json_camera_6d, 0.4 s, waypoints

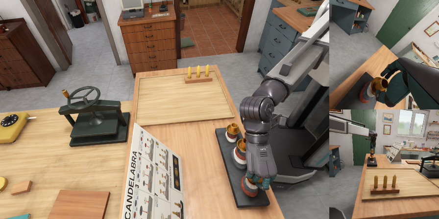R 300 213 580, 8 68 73, 8 72 -69, 39, tips 15 21 122, 24 74 123, 6 75 122, -9 31 79, -18 32 70. Base. Camera 1532, -9 -69 -72
{"arm": {"position": [0.300, 0.213, 0.580], "rotation": [0.994, -0.113, 0.001, 0.083, 0.722, -0.687], "gripper": 0.039, "thumb": [0.015, 0.021, 0.122], "index": [0.024, 0.074, 0.123], "middle": [0.006, 0.075, 0.122], "ring": [-0.009, 0.031, 0.079], "little": [-0.018, 0.032, 0.070]}, "base": [0.000, 0.000, 0.000]}

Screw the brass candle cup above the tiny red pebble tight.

{"arm": {"position": [0.300, 0.213, 0.578], "rotation": [0.675, -0.576, 0.461, 0.732, 0.445, -0.516], "gripper": 0.038, "thumb": [0.015, 0.021, 0.122], "index": [0.024, 0.074, 0.123], "middle": [0.006, 0.075, 0.122], "ring": [-0.009, 0.031, 0.078], "little": [-0.018, 0.032, 0.070]}, "base": [0.000, 0.000, 0.000]}
